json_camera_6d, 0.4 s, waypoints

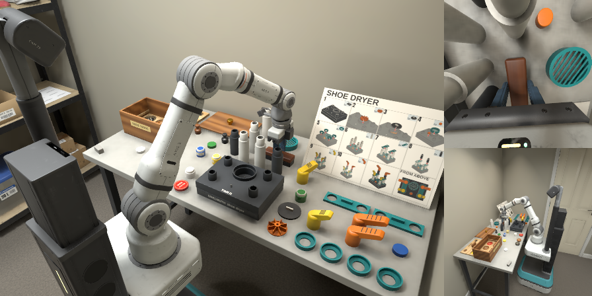R 218 17 1249, 5 83 56, 60 -47 65, 39. Base. Camera 752, -4 -83 -55
{"arm": {"position": [0.218, 0.017, 1.249], "rotation": [-0.799, -0.304, 0.519, 0.599, -0.472, 0.647], "gripper": 0.039}, "base": [0.000, 0.000, 0.000]}

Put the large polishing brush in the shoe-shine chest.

{"arm": {"position": [0.199, -0.096, 1.179], "rotation": [-0.799, -0.303, 0.519, 0.599, -0.473, 0.646], "gripper": 0.027}, "base": [0.000, 0.000, 0.000]}
